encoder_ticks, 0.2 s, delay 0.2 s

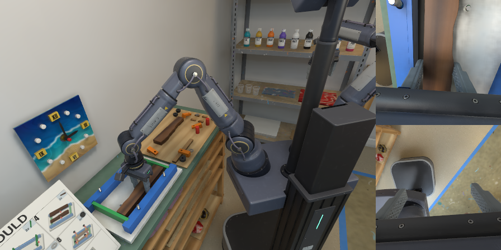R joints -19 -11 -16 100 -23 91 3, 312 -317 1136, 0 0 -100, 0 -100 0, 110. L joints 65 14 -37 97 14 52 36, 24 621 916, -1 0 -100, 63 78 0, 48. Torso joints 495. Base. Camera -591 507 1591, 82 -12 -56, -20 -98 -7
1831,1925,1868,3187,1787,3088,2084,110,2785,2203,1631,3156,2205,2640,2453,48,495,0,0,2048

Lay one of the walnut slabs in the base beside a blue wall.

1831,1925,1867,3188,1787,3088,2084,110,2792,2218,1635,3164,2218,2622,2441,38,496,0,0,2048
